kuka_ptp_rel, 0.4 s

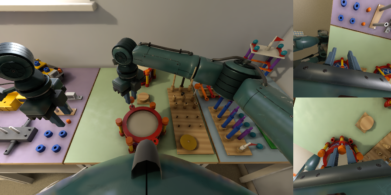R joints 78 2 -82 76 77 -94 23, 463 64 146, 1 1 -100, 76 -64 0, 24. L joints 108 70 -109 130 92 -84 -31, 342 270 189, 1 0 -100, 100 0 1, 36. Torso joints 368. Base. Head 0 48. Camera 108 0 546, 67 0 -74, 0 -100 0

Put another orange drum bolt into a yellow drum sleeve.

R: PTP_REL {A1 -2.44, A2 -0.12, A3 -1.43, A4 -1.12, A5 -2.00, A6 2.33, A7 -0.71}
R: GRIP(14.0)
